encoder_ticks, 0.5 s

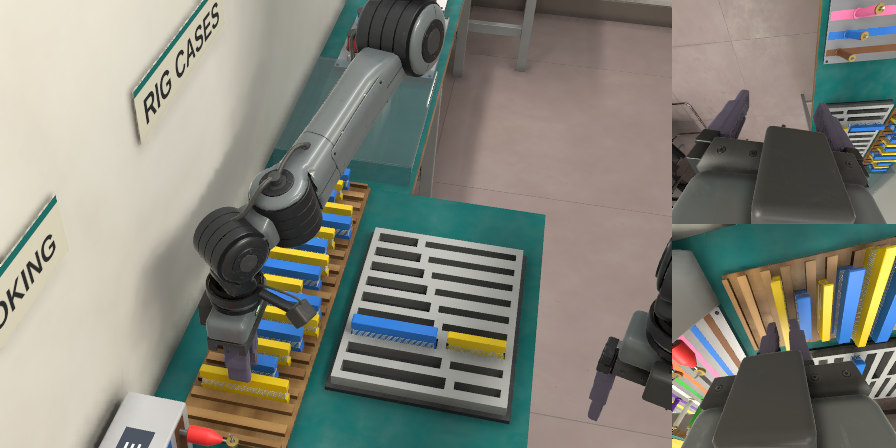R joints 11 -4 7 64 21 -74 49, 469 -273 68, 0 0 -100, -96 -27 0, 18. L joints 3 0 -5 99 -1 -102 6, 448 209 228, 0 0 -100, 0 -100 0, 94. Torso joints 684. Base. Camera 1081 187 953, -67 -36 -65, -48 88 1
2179,1998,2126,2776,2286,1205,2601,18,2085,2043,1991,3174,2040,885,2113,94,684,0,0,2048

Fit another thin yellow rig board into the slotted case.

2202,1993,2151,2696,2264,1266,2606,18,2085,2043,1991,3174,2040,885,2113,94,684,0,0,2048
